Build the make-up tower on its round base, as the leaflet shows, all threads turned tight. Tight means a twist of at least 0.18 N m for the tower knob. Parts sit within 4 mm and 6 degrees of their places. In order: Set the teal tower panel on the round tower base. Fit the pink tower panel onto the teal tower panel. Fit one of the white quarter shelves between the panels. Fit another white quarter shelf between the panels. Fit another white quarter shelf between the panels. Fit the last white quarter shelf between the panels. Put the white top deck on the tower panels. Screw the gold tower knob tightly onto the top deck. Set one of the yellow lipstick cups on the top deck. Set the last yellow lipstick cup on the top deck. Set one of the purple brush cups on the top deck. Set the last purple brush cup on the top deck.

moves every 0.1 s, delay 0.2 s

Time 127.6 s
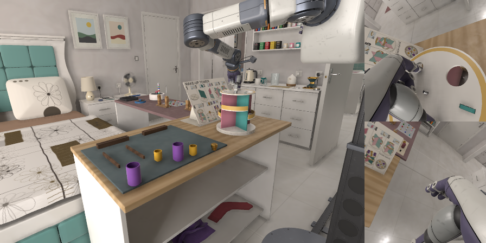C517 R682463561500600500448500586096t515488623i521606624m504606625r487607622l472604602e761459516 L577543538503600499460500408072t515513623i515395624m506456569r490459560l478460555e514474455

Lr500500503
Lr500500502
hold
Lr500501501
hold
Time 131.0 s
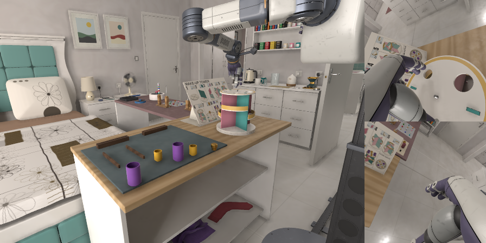C517 R682463561500600500448500586096t515488623i521606624m504606625r487607622l472604602e761459516 L577533538503600499460500408096t515513623i524394624m506394625r490460566l479461559e513469454

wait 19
L499499500t500497501i500502501m500501500
L498492497t500483501i500517501m500512500
L495485492500499500500t500484501i500516501m500512500
L489485480t500488500i500512500m500512500
L482490468t500488500i500512500m500512500
L475498456500499500500t500487500i500513500m500512500e485494453
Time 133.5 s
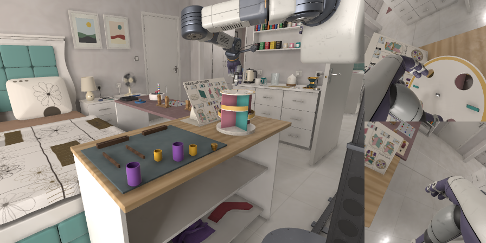C517 R682463561500600500448500586096t515488623i521606624m504606625r487607622l472604602e761459516 L575530536503600499461500408075t515497624i524410625m506405625r490460566l479461559e512467452

L472506449t500493500i500505500m500512500e485497442
L470512447500499501500t500496500i500504500m500505500e489499439
L471516447500499501500t500498500m500505500e494501438
L472518449t500497500i500503500m500501500e498499437
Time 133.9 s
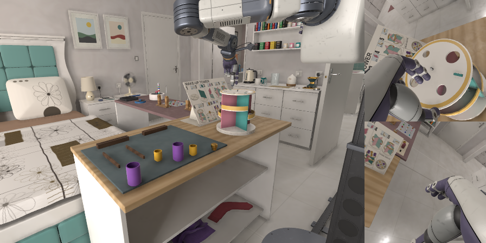C517 R682463561500600500448500586096t515488623i521606624m504606625r487607622l472604602e761459515 L565530518503600499462500407051t515486624i524420625m506420625r490460566l479461559e506465434

L472520448500499500500t500499500i500501500m500502500
L472522449500498500500t500496500i500503500m500503500
L472524450499498501500t499500500i500499500m500501500
L473527452t500501500i500499500
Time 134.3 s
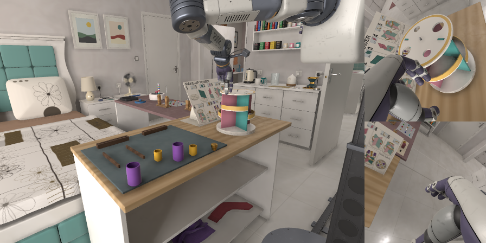C517 R682463561500600500448500586096t515488623i521606624m504606625r487607622l472604602e761459516 L554537497502600500464501407046t515484624i524423625m506422625r490460566l479461559e505465409

L474531454500499501500
L475536456
L477540460500499501500
L481544466
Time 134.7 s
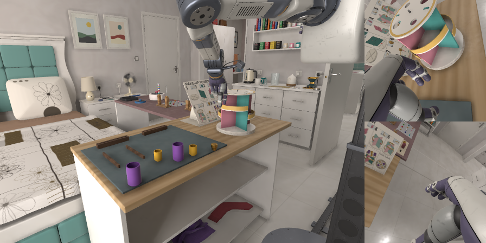C517 R682463561500600500448500586096t515488623i521606624m504606625r487607622l472604602e761459516 L543548478501600500466500406046t515484624i524423625m506423625r490460566l479461559e510465387

L484547472500499500500
L489545482500499500500
L493541489
L497532494500499501500
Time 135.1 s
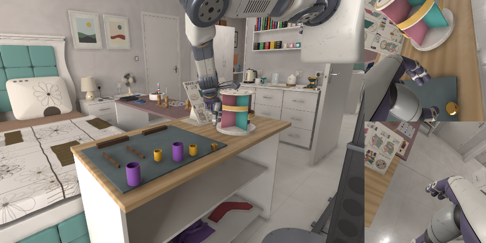C517 R682463561500600500448500586096t515488623i521606624m504606625r487607622l472604602e761459516 L535566464501600500467500406046t515484624i524423625m506423625r490460566l479461559e513465381

L498524497
L500513499
L500504500500500500500
hold
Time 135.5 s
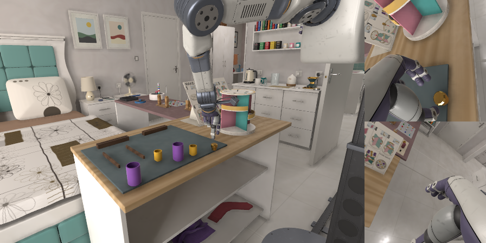C517 R682463561500600500448500586096t515488623i521606624m504606625r487607622l472604602e761459516 L534579462500600500468500405046t515484624i524423625m506423625r490460566l479461559e511470386

hold
hold
L499506500
L499513500
L499520500
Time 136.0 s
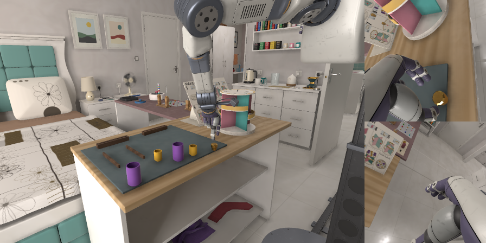C517 R682463561500600500448500586096t515488623i521606624m504606625r487607622l472604602e761459516 L534579462500600500468500405046t515484624i524423625m506423625r490460566l479461559e511470387

L499522500
L500519500
L500514500
L499509500
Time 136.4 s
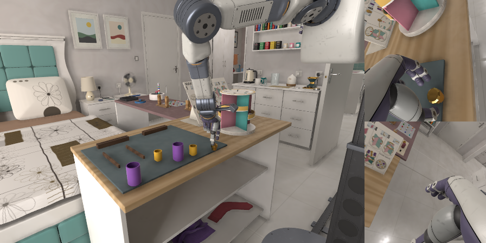C517 R682463561500600500448500586096t515488623i521606624m504606625r487607622l472604602e761459516 L534586462500600500468500405046t515484624i524423625m506423625r490460566l479461559e510474390

L499505500
L500502500
L500501500
hold
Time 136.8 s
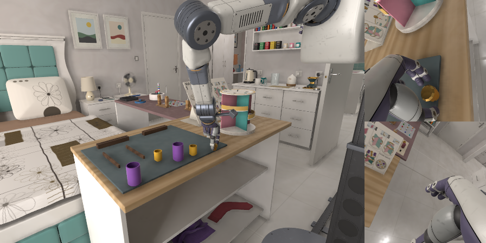C517 R682463561500600500448500586096t515488623i521606624m504606625r487607622l472604602e761459516 L534590462500600500468500405046t515484624i524423625m506423625r490460566l479461559e510478392

Lt500494500i500506500m500506500
Lt500488500i500512500m500512500
Lt500488500i500513500m500512500
Lt500489500i500513500m500512500
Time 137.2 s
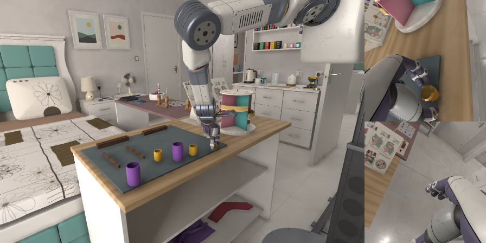C517 R682463561500600500448500586096t515488623i521606624m504606625r487607622l472604602e761459516 L534590462500600500468500405039t515481624i524426626m506426625r490460566l479461559e510478392

Lt500499500i500501500m500502500
Lt501485496i498506498m500506497r500500499l500499499
Lt504470488i497513494m499512493r500500497l500499498
Lt505460482i497520492m499518491l501500497
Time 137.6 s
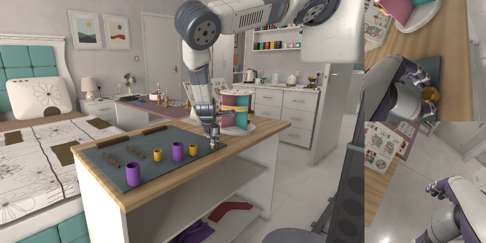C517 R682463561500600500448500586096t515488623i521606624m504606625r487607622l472604602e761459516 L534590462500600500468500405025t515475625i524435626m506435626r490460566l479461559e510478392

Lt505463482r500500497l501499497
L500498500t505462482i496522491m500519491r500500497
L500496500t505463483r500500497l500500498
L500493500r500500497l500500498
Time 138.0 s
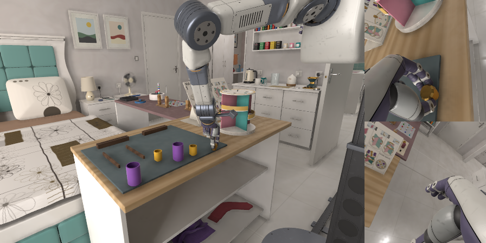C517 R682463561500600500448500586096t515488623i521606624m504606625r487607622l472604602e761459516 L534590462500600500468500405020t515471624i525435625m506435625r490460562l479460556e510478392

L501492500
L500490500t505462482i498522492r500499497l500499498
L500490500
L500493500
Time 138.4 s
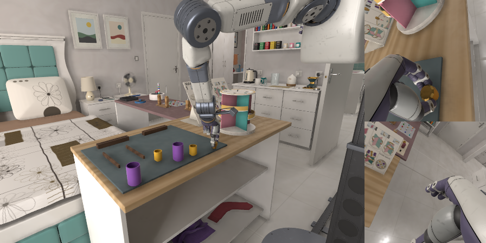C517 R682463561500600500448500586096t515488623i521606624m504606625r487607622l472604602e761459516 L534588462500600500468500405021t515471624i523435625m507436625r490460559l479460553e510476391

Lr500499499l500499499
hold
hold
L500489501500498500500t507462482r499499499l500500499
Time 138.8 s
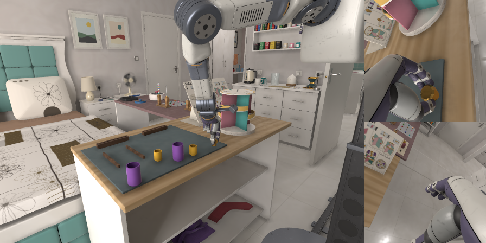C517 R682463561500600500448500586096t515488623i521606624m504606625r487607622l472604602e761459516 L534585462500600500468500405020t514471624i526436625m508435625r490459557l478459552e510474390

L501477502500496500500
L504465505500494500500
L507457511500492500500
L512451520500490500500
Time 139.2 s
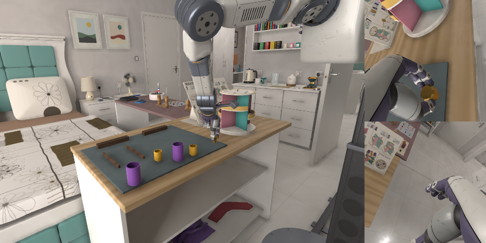C517 R682463561500600500448500586096t515488623i521606624m504606625r487607622l472604602e761459516 L534579463500600500471500404020t514471624i526436625m508435625r490458556l478458551e511473387

L516449529500489500500
L520451537500489499500
L522455541500489499500t508462482m498520491r500499500
L525460544500489500500e488512532
